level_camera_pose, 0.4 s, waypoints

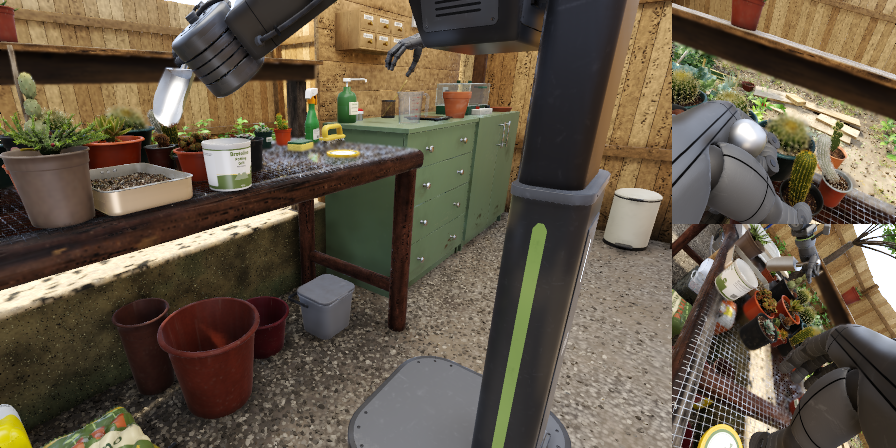R 202 -54 1223, -34 94 10, -84 -26 -47, 54, tips 13 12 105, 18 78 106, 3 79 105, -10 79 103, -23 78 90. L -342 -59 983, -8 52 85, 99 10 3, 5, tips 10 -17 104, 17 -34 53, 4 -35 54, -8 -30 49, -18 -32 48. Camera 1018, 0 34 94, 100 1 0
R550487556466594510416474453054t500500500i500500500m500500500r500500500l500500500 L414485496492552585599510503005t500500500i500500500m500500500r500500500l500500500

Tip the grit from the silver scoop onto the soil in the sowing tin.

Rt500501500 L435491508502569573595521478004t500499500i500499497m500500498r500497496l501498498
